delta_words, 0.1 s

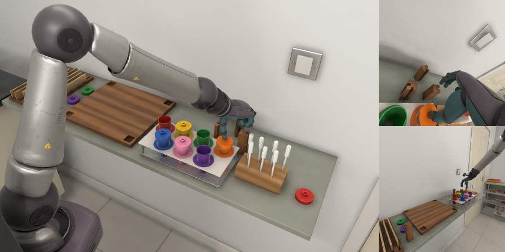R 136 639 773, 11 99 8, 82 -14 55, 69, tips 16 5 124, 24 89 125, 6 88 126, -10 41 65, -21 40 59. Base. Camera 762, 0 63 78, 100 1 0

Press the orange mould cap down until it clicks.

R left 3 down 16 near 1 tipaway 0 close 1t499501500i500500500m500500500r500499501l500499501 B500500500
